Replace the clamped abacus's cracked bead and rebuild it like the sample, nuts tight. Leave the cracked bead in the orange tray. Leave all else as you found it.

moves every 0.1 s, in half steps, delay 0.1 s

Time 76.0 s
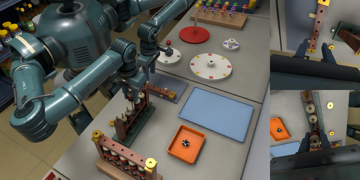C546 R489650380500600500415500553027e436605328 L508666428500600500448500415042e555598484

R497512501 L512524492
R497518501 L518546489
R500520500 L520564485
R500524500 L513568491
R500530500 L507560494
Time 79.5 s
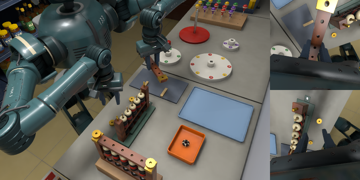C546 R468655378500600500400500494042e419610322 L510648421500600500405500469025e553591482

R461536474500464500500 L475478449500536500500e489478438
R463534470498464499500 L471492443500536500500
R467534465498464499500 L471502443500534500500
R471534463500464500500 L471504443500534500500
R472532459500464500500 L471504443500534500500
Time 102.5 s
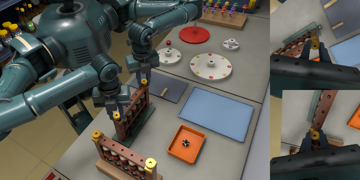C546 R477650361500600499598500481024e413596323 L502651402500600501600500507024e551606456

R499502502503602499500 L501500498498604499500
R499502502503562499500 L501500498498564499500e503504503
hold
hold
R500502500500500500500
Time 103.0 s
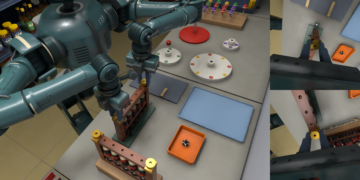C546 R477650361500600499578500437024e413595323 L502651402500600501591500458024e551608456

hold
hold
R500500500500500500510 L501498498500500500510
hold
L500496500
R500498500500490500500 L499498502498492499500
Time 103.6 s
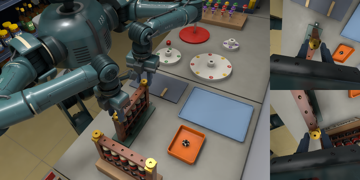C546 R477650361500600499577500436034e413595323 L502651401500600501591500458034e551607456

R500498500500452500500 L500500500498454499500
R500500500500412500500 L500502500499414502500
R500502500500394500500 L500500500499394502500e500488504
R500500500500390500500 L500500500500390500500
R500500500500390500500e501506498 L500500500500390500500e498482504
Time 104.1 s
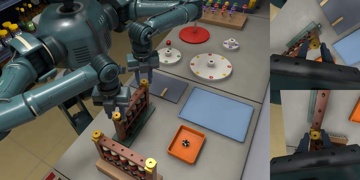C546 R477650361500600500600500509034e413598322 L502651402500600500594500533034e551605457

R500500500500392500500 L500502500500390500500
R500500500498390499500 L500500500500390500500
R500500500498390499500 L500500500499390502500e498486504
R500500500500392500500 L500500500499392502500
R502500501500390500500 L500500500500392500500
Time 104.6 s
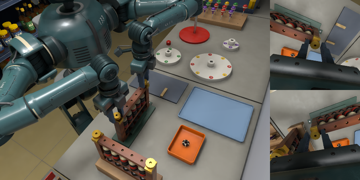C546 R477650361500600500533500594034e414601322 L502651402500600500509500600034e551601458

R502500501500390500500e501508498 L500500500500390500500e497480503
R500500500500390500500 L500500500500390500500
R500500500500390500500 L500500500499390502500
R500502500500390500500 L500500500499390502500e497482503
R500502500499392497500 L500502500500390500500
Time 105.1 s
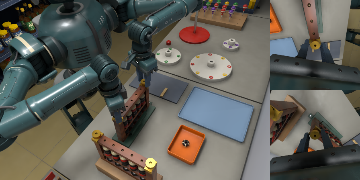C546 R477650361499600500443500582034e415604322 L502651402500600500424500566034e550596459

R500500500499390497500 L500500500500390500500
R500500500500390500500e502506501 L500500500499390502500e496480505
R500500500500390500500 L500500500499390502500
R500500500498390499500 L499500502500392500500
R500500500498390499500 L500500500500392500500e493478501
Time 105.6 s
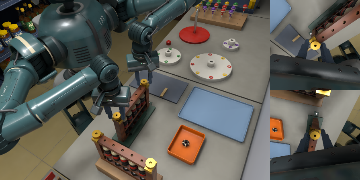C546 R477650361500600500400500492034e415607321 L502651402500600500405500468034e549591459

R500500500498392499500 L500500500500390500500
R500500500500392500500 L500500500499390502500
R500500500499390502500e502504501 L500500500499390502500e491476505
R500500500498390499500 L500500500500390500500
R500500500498390499500 L500500500500390500500
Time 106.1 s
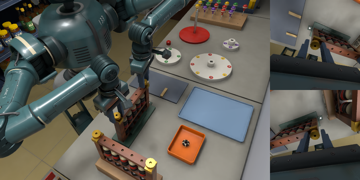C546 R477650361500600500467500406034e415609321 L502651402500600500491500400034e547585460

R500500500498398499500 L500500500499398502500
R500500500500438500500 L500500500500438500500
R500500500500478500500 L500500500500480500500
hold
L500500500500500500500
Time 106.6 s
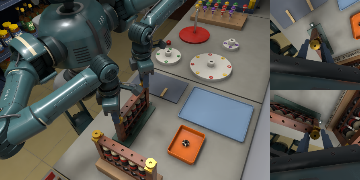C546 R477650361500600500505500400034e416611321 L502651402500600500529500404034e546582460

hold
R498500499500502500478 L500500500500500500478
hold
R500500500
hold
R500500500500506500500 L500500500500508500500
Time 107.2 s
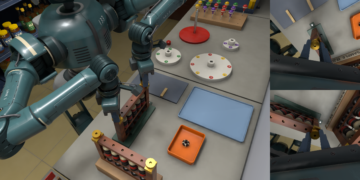C546 R477650361500600500505500400024e415611321 L502651402500600500530500404024e546582460

R500500500500546500500 L500500500500546500500e503504499
R500500500502588501500 L500500500500588500500
R500500500502606501500e499486502 L500500500500606500500
R500500500502610501500 L500500500500610500500
R500500500502610501500 L500500500500610500500e508522497
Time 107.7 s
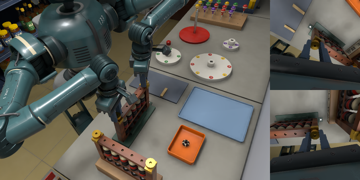C546 R477650361500600499434500425024e415608321 L502651402500600500455500411024e548587460

R500500500502610501500 L500500500500610500500
R500500500502610501500 L500500500500610500500
R500500500503608499500 L500500500500610500500e505516498
R500500500503610499500 L500500500500610500500
R500500500503610499500e492490499 L500500500500608500500
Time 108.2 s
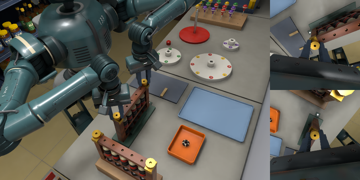C546 R477650361500600499400500508024e415606321 L502651402500600500401500484024e550593459

R500500500502610501500 L502500501500608500500
R498502499502610501500 L502500501500610500500
R498502499502610501500e495488502 L502500501498610499500e504516502
R498502499502608501500 L502500501498610499500
R498502499502608501500 L502500501501610498500
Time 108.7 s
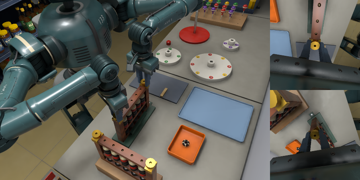C546 R477650361500600500467500594024e414603322 L502651402499600500445500584024e551598458

R498502499502610501500 L502500501501610498500e502512496
R498502499502610501500 L503500499499608497500
R498502499502610501500 L503500499499608497500
R497502501502610501500e497484503 L503500499498610499500
R497502501502610501500 L503500499498610499500
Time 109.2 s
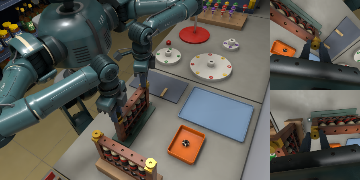C546 R477650361500600499557501582024e414600322 L502651402499600500535500594024e551603457

R497502501502610501500 L503500499498610499500e499508497
R499502502503610499500 L503500499498610499500
R499502502503610499500 L501500498498610499500
R499502502503608499500 L501500498498610499500
R499502502503608499500e495486502 L501500498498610499500e498508499
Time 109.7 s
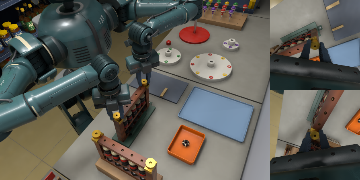C546 R477650361500600499600500491024e414597323 L502651402500600501599500516024e551607456

R499502502503602499500 L501500498498602499500
R499502502503564499500 L501500498498562499500
L501500498498522499500
hold
hold
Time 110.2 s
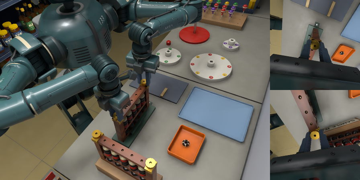C546 R477650361500600499578500437024e413595323 L502651402500600501591501457024e551608456

R500500500502500501510 L501498498498498499510
hold
R500498500 L500498500
R500498500501492498500 L499498502500492500500
R500500500499452497500 L499500502500454500500
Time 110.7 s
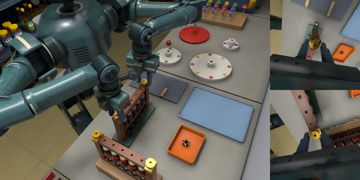C546 R477650361500600500579500438034e413595323 L502651402500600500592500460034e551607456

R500500500498412499500 L500500500500412500500
R500500500499394502500 L500500500500394500500e500482504
R502500501500390500500 L500500500499390502500
R500500500500390500500 L500502500499390502500
R500500500498390499500e501508498 L500500500500390500500
